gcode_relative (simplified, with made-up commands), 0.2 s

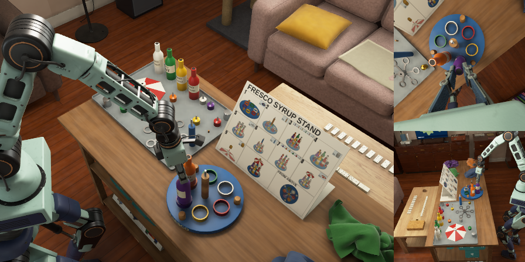R 498 -50 187, 15 0 -99, 3 -100 0, 20. Base. Camera 376 -715 1184, 16 63 -76, 97 -26 -1

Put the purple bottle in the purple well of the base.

G91 G1 X-0.1 Y0.0 Z-9.4 A0.0 B0.0 C0.0 S0.0
